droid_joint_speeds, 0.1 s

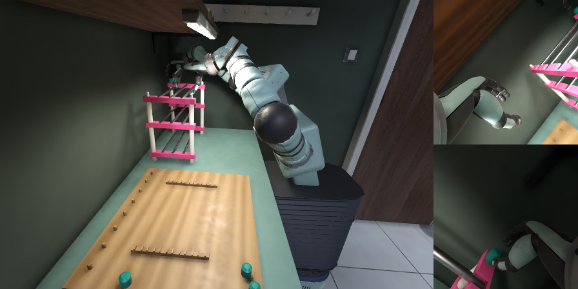R joints 136 75 -77 57 111 -80 40, 731 -369 358, 33 6 -94, 94 -6 33, 36, tips 13 16 104, 18 64 105, 3 64 105. L joints 154 84 -77 111 113 -93 83, 542 169 384, 42 -7 -90, -89 16 -43, 40, tips 13 -11 105, 17 -64 105, 4 -65 106. Torso joints 72. Base. Camera 391 875 512, 4 -90 -42, -100 -6 4

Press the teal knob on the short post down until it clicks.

[0.01, -0.12, 0.04, -0.37, 0.29, -0.19, 0.45, 0.53, 0.000, 0.000, 0.000, 0.000, 0.000, 0.000, 0.000, 0.000, 0.000, 0.00, 0.00, 0.00, 0.00, 0.00, 0.00, 0.00, 0.50, 0.000, 0.000, 0.000, 0.000, 0.000, 0.000, 0.000, 0.000, 0.000, 0.000, 0.000, 0.000, 0.00]
